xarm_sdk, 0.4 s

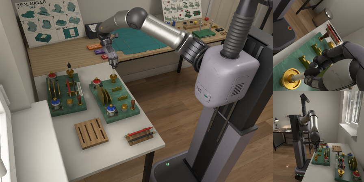R 325 -482 138, 0 0 -100, -13 99 0, 11, tips 13 25 105, 20 50 105, 5 49 105, -8 36 47. Base. Camera 686 493 854, -35 -67 -65, -90 42 6
arm.set_servo_cartesian([325.2, -482.1, 137.6, 179.9, 0.1, -172.8])
arm.set_gripper_position(120)
arm.move_thumb(12.5, 25.2, 104.6)
arm.move_index(19.8, 49.8, 105.3)
arm.move_middle(4.9, 48.7, 105.4)
arm.move_ring(-8.2, 36.2, 46.8)
base.move(0.0, 0.0, 0.0)

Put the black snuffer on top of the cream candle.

arm.set_servo_cartesian([326.8, -480.8, 123.4, 179.9, 0.1, -172.7])
arm.set_gripper_position(0)
arm.move_thumb(13.0, 33.4, 102.3)
arm.move_index(19.2, 46.0, 104.2)
arm.move_middle(4.6, 44.7, 103.3)
base.move(-0.1, -0.1, 0.0)
